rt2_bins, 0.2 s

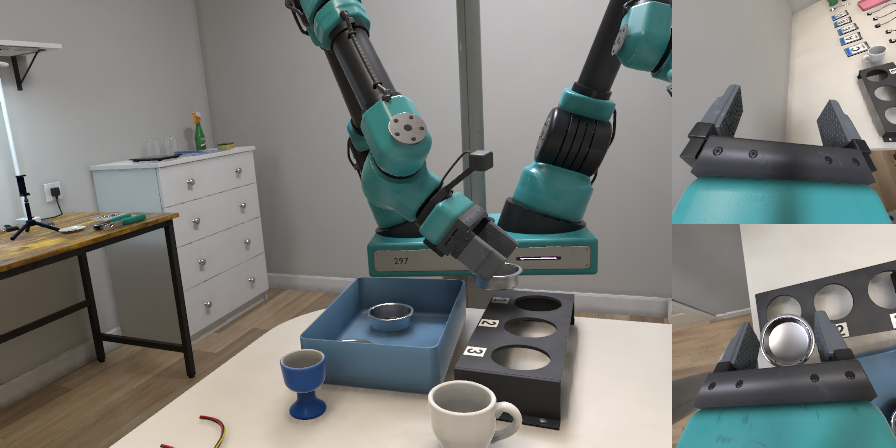R 565 25 109, 20 76 -62, 96 -26 -1, 69. L 509 318 322, 98 -7 -17, -16 -82 -56, 94. Camera 1321 -6 328, -95 -24 -21, -23 97 -9

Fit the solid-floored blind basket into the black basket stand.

0 126 131 127 128 128 128 84 128 128 128 128 128 128 0
